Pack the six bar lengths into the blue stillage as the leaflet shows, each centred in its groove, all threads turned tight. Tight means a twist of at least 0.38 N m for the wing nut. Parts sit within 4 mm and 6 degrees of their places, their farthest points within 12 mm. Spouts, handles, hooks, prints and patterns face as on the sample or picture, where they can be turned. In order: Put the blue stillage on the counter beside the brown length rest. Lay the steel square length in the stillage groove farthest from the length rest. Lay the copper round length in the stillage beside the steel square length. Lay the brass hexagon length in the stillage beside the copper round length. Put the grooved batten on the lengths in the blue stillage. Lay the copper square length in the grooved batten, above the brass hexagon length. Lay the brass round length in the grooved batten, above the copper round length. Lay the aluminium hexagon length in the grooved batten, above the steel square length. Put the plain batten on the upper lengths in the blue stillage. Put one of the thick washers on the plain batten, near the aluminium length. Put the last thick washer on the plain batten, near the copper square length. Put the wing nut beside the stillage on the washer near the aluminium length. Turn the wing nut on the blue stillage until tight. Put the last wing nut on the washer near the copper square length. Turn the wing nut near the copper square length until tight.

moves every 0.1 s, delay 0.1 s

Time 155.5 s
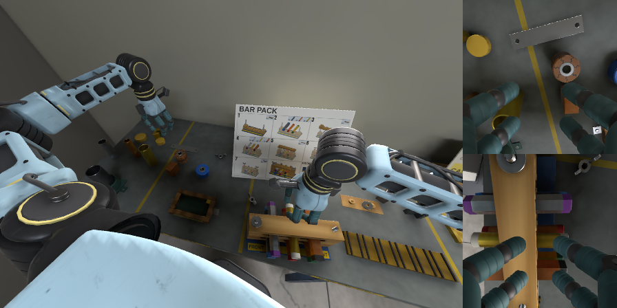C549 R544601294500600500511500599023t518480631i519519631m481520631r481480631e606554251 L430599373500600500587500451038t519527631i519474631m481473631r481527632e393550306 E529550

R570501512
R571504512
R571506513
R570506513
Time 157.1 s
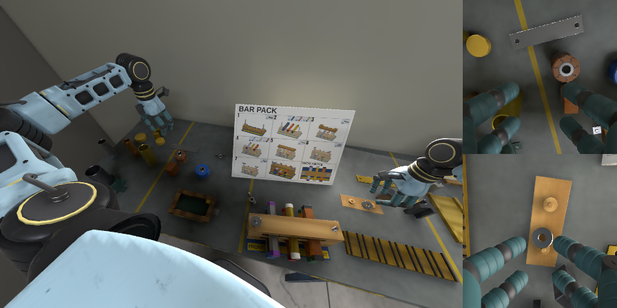C549 R626622309499600500511500599023t518480631i519520631m481520631r481480631e615560233 L430599373500600500587500451038t519527631i519474631m481473631r481527632e392550306 E529550

R501514500
hold
hold
hold
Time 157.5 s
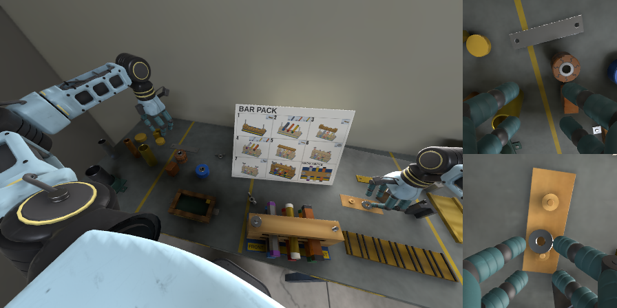C549 R627628309500600500511500599023t518480631i519520631m481520631r481480631e615563234 L430599373500600500587500451038t519527631i519474631m481473631r481527632e392550306 E529550

R500500499500495500500
R500501499499489500500e498498504
R500501499499483500500
R500502499498479499500
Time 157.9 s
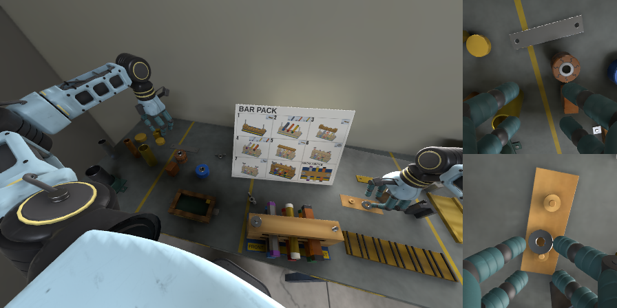C549 R626628309500600500504500600023t518480631i519520631m481520631r481480631e615563234 L430599373500600500587500451038t519527631i519474631m481473631r481527632e392550306 E529550

R500503499498478499500
R500503499498477499500
R500502499498476499500
R500502499499476499500
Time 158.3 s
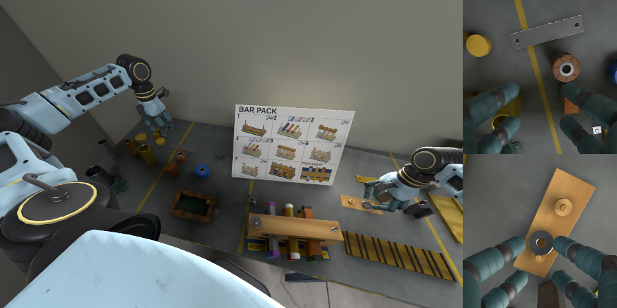C549 R627630309501600497478503598023t518480631i519520631m481520631r481480631e614563235 L430600373500600500587500451038t519527631i519474631m481473631r481527632e392550306 E529550

R500502499499476499500
R499503499498476499500
R499503499498476499500
R499503499498476499500e499496505
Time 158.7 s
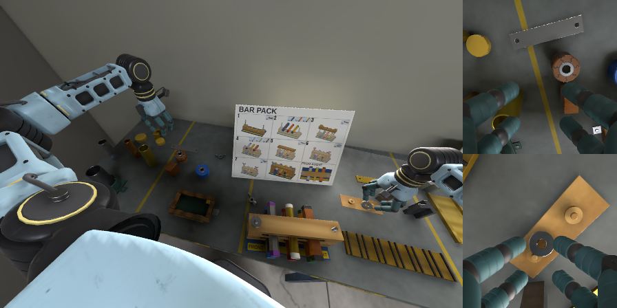C549 R626631310503600496452505588023t518480631i519520631m481520631r481480631e614563236 L430599373500600500587500451038t519527631i519474631m481473631r481527632e392550306 E529550

R500502499498477499500
R500502499498477499500
R500503499499477500500
R500506499499478500500
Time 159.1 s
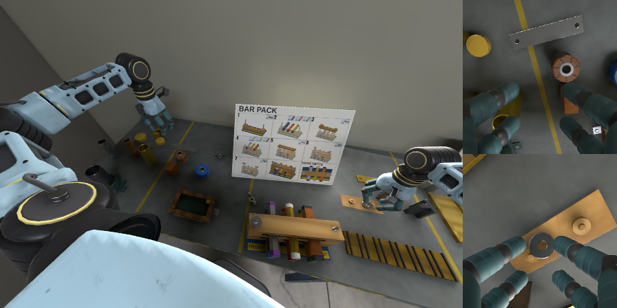C549 R626631310506600495431508572023t518480631i519520631m481520631r481480631e613562237 L430599373500600500587500451038t519527631i519474631m481473631r481527632e392550306 E529550

R500514498499484500500
R500520498
R500523499
R500520499
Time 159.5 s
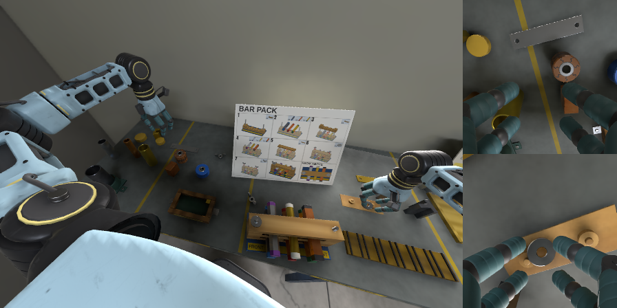C549 R626635310506600495419508558023t518480631i519520631m481520631r481480631e613563238 L430599373500600500587500451038t519527631i519474631m481473631r481527632e392550306 E529550

R500513499
hold
Rt500505500i500495500m500495500r500503501
Rr500503501
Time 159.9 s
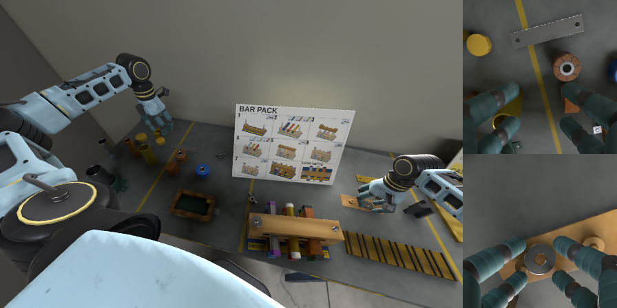C549 R627638310508600495419509558023t518480631i519519631m481520631r481480630e613565239 L430599373500600501587500451038t519527631i519474631m481473631r481527632e393550307 E529550

Ri500495500m500495500
Rt500505500i500495500m500495500
Rt500505500i500495500m500495500
Rr500498501
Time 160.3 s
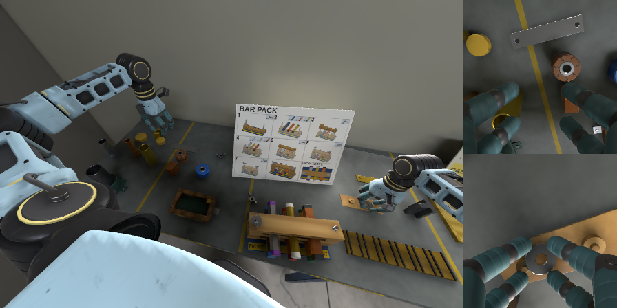C549 R627638310508600495419509559011t518486631i519513631m481514631r481481630e613565239 L430599373500600500587500451038t519527631i519474631m481473631r481527632e393550307 E529550

Rt500502499i500495498m500495498r500504500
Rt500506498i500489496m500489496r500511498
Rt500509496i500485493m500484493r500518495
Rm500487494r500517495
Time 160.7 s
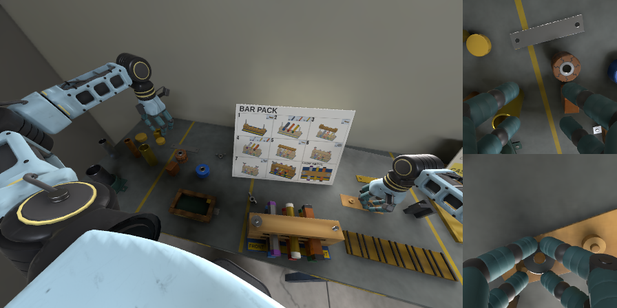C549 R627638310508600495420510559000t519491630i519506629m481507629r481481630e613565239 L430599373500600500587500451038t519527631i519474631m481473631r481527632e393550307 E529550

Rt500507497m500491496
Ri500491496r500514496
R497505499500499501500t500507497r500513496
hold
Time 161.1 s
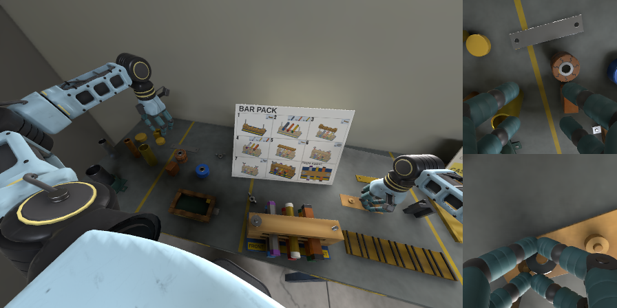C549 R627639310508600495420509559000t519492629i519504628m481498626r481486629e612565239 L430599373500600501587500451038t519527631i519474631m481473631r481527632e393550307 E529550

hold
hold
R497494500
R497481500
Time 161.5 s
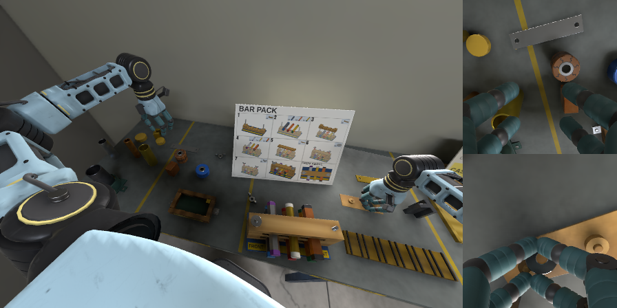C549 R627639310509600495419510558000t519492629i519504628m481498626r481485629e612565239 L430599373500600500587500451038t519527631i519474631m481473631r481527632e393550307 E529550

R497462499
R496446497t500508497i500490495m500495498r500512496
R490440492500500501500
R483441489t500497501i500506502m500510504r500500502e508475487
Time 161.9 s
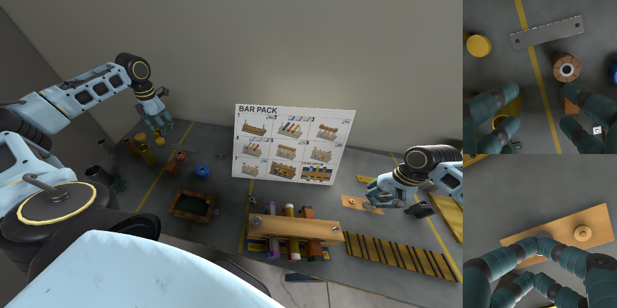C550 R626626309507600495419509558000t519493629i519504629m481500627r481489629e614562236 L430599373500600500587500451038t519527631i519474631m481473631r481527632e392550306 E529550

R471449484500500502500t500497502r500501502e508480484
R462458479501500502500i500505502e508485481
R452469474501500503500e508490477
R447479471
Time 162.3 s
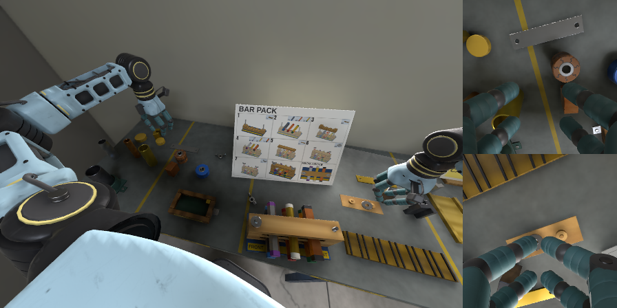C550 R616611305506600496419507558003t519490631i519509630m481509630r481490631e617556231 L430599373500600500587500451038t519527631i519474631m481473631r481527632e392550306 E529550

R444489469501501503500
R444495470
R460499478
R478500487500500502500
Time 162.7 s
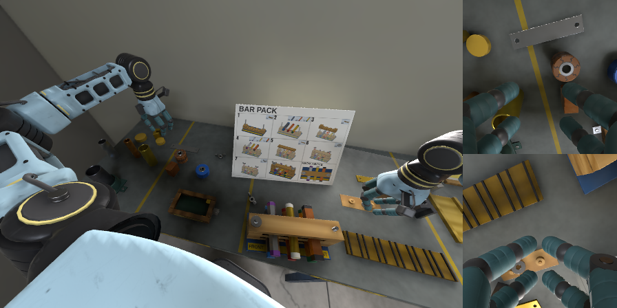C549 R598606296504600498419505558004t519490631i519510631m481510631r481490631e619554224 L430599373500600500587500451038t519527631i519474631m481473631r481527632e392550306 E529550

hold
R498500498
hold
R500500499t500498500i500502501m500502501r500498500
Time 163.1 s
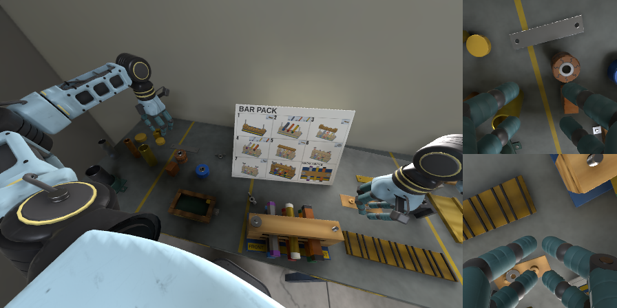C549 R595606294503600498419504558004t519490631i519510631m481510631r481490631e619554223 L430599373500600500587500451038t519527631i519474631m481473631r481527632e392550306 E529550

R507500502500496500500t500487500i500514501m500514501r500487500
R517500506500491500500i500514500r500487500
R529500512501485501500m500511500
R538500517501480501500
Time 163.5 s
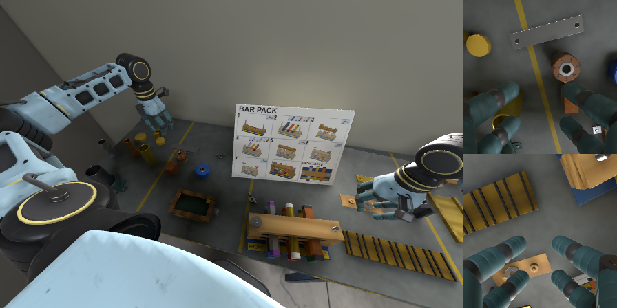C549 R598606295503600498416504554025t519479632i519521632m481521632r481480631e619554223 L430599373500600500587500451038t519527631i519474631m481473631r481527632e392550306 E529550

R543502520501478501500
R545504521501476501500
R545511521501476501500
R545520521501476501500
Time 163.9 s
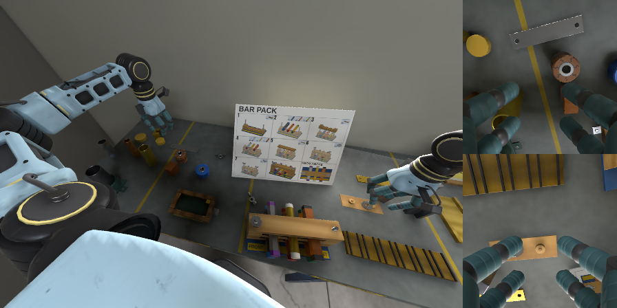C549 R611607302501600499405501531031t519477632i519524631m481524632r481477631e618554225 L430599373500600500587500451038t519527631i519474631m481473631r481527632e392550306 E529550

R541534519501478501500
R534547516501482500500
R524551510501487499500e492517515
R513547505e494514512
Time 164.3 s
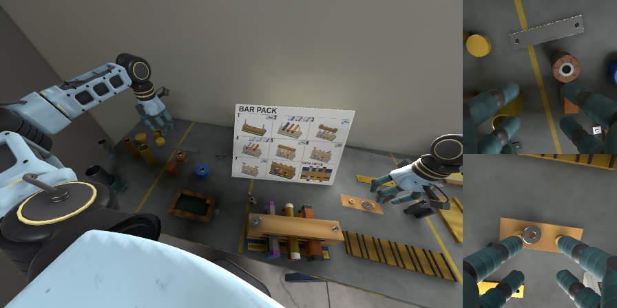C549 R624619308499600499400499507031t519477632i519524631m481524631r481477631e616558232 L430599373500600500587500451038t519527631i519474631m481473631r481527632e392550306 E529550

R506533501501497499500
hold
hold
hold
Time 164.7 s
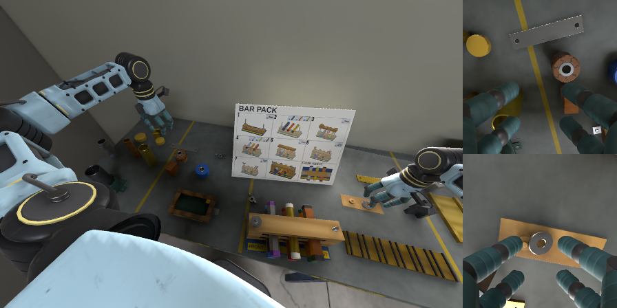C549 R627629309500600500400500503031t519477632i519524631m481524631r481477631e615561234 L430598373500600500587500451038t519527631i519474631m481473631r481527632e392550306 E529550

hold
R499508499500499496500t500502500i500499500m500498500r500501500
R498516499500498492500t500505498i500494498m500493498r500507498
R498523499500498491500t500503500i500496500m500497500r500503500
R498524499500499492500t500504499i500495499m500494499r500505499
